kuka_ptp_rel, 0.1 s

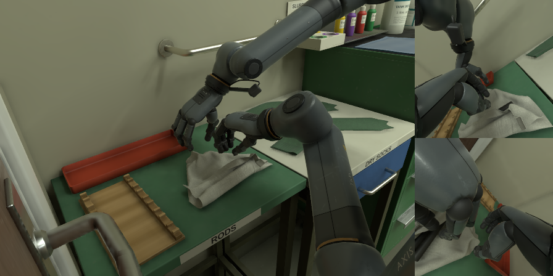R joints 89 34 -101 85 96 -25 -18, 624 68 68, 20 -4 -98, 16 99 0, 42, tips 17 18 124, 26 76 124, 6 76 125, -15 76 121. L joints 6 16 -48 112 -37 -70 61, 529 41 71, 41 4 -91, -91 -6 -41, 5, tips 17 -36 124, 24 -58 125, 6 -58 125, -14 -58 121. Torso joints 625. Camera 125 480 425, 66 -58 -48, -69 -72 -7

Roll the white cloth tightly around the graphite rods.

R: PTP_REL {A1 -1.24, A2 -0.96, A3 1.42, A4 -2.20, A5 2.06, A6 -1.29, A7 -2.78}
R: GRIP(41.8)
L: PTP_REL {A1 -1.95, A2 2.21, A3 -1.17, A4 1.41, A5 -2.86, A6 1.68, A7 2.31}
L: GRIP(0.0)
L: SET_thumb({thumb_x 0.0, thumb_y -2.3, thumb_z -0.1})
L: SET_index({index_x -0.2, index_y 2.3, index_z 0.1})
L: SET_middle({middle_x 0.0, middle_y 2.5, middle_z 0.1})
L: SET_ring({ring_x 0.2, ring_y 1.8, ring_z 0.0})
